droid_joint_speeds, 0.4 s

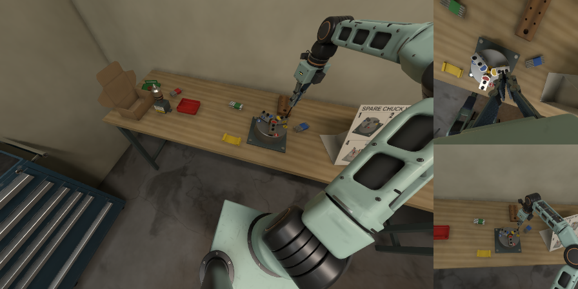R joints 36 49 59 77 -42 76 -15, 609 -22 1059, 2 0 -100, 62 -78 1, 5. Torso joints 393. Base. Camera -13 156 1517, 52 17 -84, 31 -95 0

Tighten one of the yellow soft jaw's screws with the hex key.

[0.00, 0.01, -0.01, 0.01, -0.01, -0.02, 0.00, 1.00, 0.000, 0.000, 0.000, 0.000]
